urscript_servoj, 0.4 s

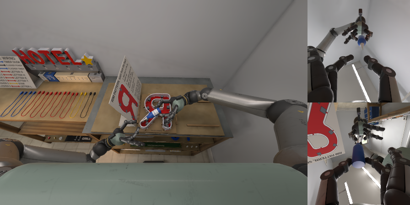R joints 63 47 -94 92 -23 65 -47, 416 -31 234, -43 90 1, -90 -43 6, 28, tips 0 -24 144, 23 77 145, 0 22 147, -23 78 145. L joints 35 57 -118 107 65 42 -39, 342 96 201, 41 -84 37, 90 44 -1, 25, tips 0 22 145, 23 -100 131, 0 -21 147, -23 -102 129. Torso joints 893. Base. Head 0 55. Camera 126 0 729, 57 0 -82, 0 -100 0
servoj([1.0911, 0.8165, -1.6389, 1.6059, -0.4087, 1.1359, -0.8167]) # right
rq_move(198) # right
set_thumb([0.000, -0.024, 0.144]) # right
set_index([0.023, 0.077, 0.145]) # right
set_middle([0.000, 0.022, 0.147]) # right
set_ring([-0.023, 0.078, 0.145]) # right
servoj([0.6125, 0.9892, -2.0521, 1.8638, 1.1343, 0.7353, -0.6761]) # left
rq_move(205) # left
set_thumb([0.000, 0.022, 0.145]) # left
set_index([0.023, -0.100, 0.131]) # left
set_middle([0.000, -0.021, 0.147]) # left
set_ring([-0.023, -0.102, 0.129]) # left
set_torso([0.893])
set_base([0.000, 0.000, 0.0000])
set_head([0.0007, 0.9605])

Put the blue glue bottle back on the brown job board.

servoj([1.0319, 0.8148, -1.6194, 1.6014, -0.3566, 1.1804, -0.8492]) # right
rq_move(227) # right
set_thumb([0.000, -0.015, 0.141]) # right
set_middle([0.000, 0.008, 0.142]) # right
servoj([0.6034, 0.9797, -2.0451, 1.8505, 1.1474, 0.7446, -0.6692]) # left
rq_move(204) # left
set_thumb([0.000, 0.023, 0.145]) # left
set_index([0.023, -0.103, 0.128]) # left
set_ring([-0.023, -0.103, 0.129]) # left
